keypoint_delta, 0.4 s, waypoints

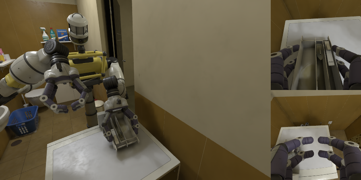R -305 299 496, 31 76 -57, -88 0 -48, 14, tips 30 -20 211, 29 20 211, -29 21 211, -29 -20 211. L -92 531 603, 23 78 -57, -92 -2 -40, 129, tips 29 77 235, 29 -77 235, -29 -77 235, -29 78 235. Camera 588, -1 38 93, 100 2 0

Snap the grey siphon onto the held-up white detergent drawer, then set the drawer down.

R501501499494502500502502504t500501500i500499500m500500500r500501500 L500509499514502507486502496t500477499i500534497m500536497r500463497
